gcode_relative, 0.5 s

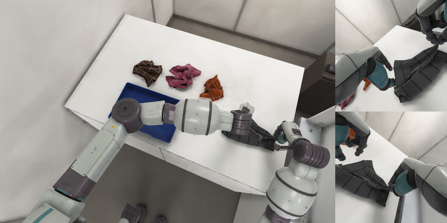R 819 -429 925, 1 1 -100, 99 14 1, 0, tips 19 52 151, 25 67 154, 9 55 79. L 827 -239 915, -1 1 -100, -99 12 1, 18, tips 21 -31 153, 23 -85 156, 9 -54 92. Base. Camera 404 -83 1847, 30 20 -93, 45 -89 -4

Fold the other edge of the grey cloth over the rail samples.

T2 G91 G1 X47.4 Y-12.6 Z-20.7 A0.1 B0.4 C-18.1 S22.6
T2 M100 (thumb) 0.3 -1.1 -0.4
T2 M100 (index) -0.1 1.8 -0.3
